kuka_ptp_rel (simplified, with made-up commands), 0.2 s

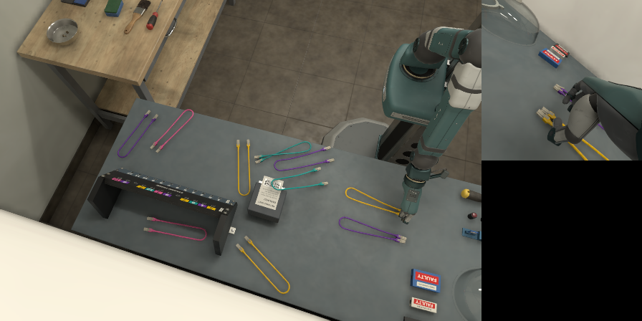R joints -97 36 123 -16 10, -19 507 883, -10 1 -99, 2 100 1, 21, tips 16 21 106, 17 72 107, 6 43 74. Torso joints 667. Base. Camera 396 941 2090, 16 -34 -93, -95 -31 -5

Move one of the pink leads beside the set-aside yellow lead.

PTP_REL {A1 -0.09, A2 -1.44, A3 0.17, A4 1.15, A5 -0.30}
GRIP(21.6)
